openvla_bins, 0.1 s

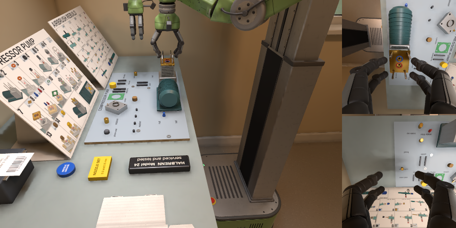R -157 -376 1062, 0 84 55, 7 55 -83, 69, tips 19 -43 146, 18 42 145, -18 42 145, -18 -43 145. L -14 -243 891, 0 82 57, -100 3 -5, 51, tips 18 33 147, 18 -33 147, -18 -33 146, -18 33 146. Base. Camera 1278, 0 -84 -55

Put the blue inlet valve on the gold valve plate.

128 128 128 128 128 128 140 128 128 128 128 128 128 128 128 128 128 128 128 128 125 126 128 128 128 102 128 128 128 128 128 128 128 128 128 128 128 128 128 128 128
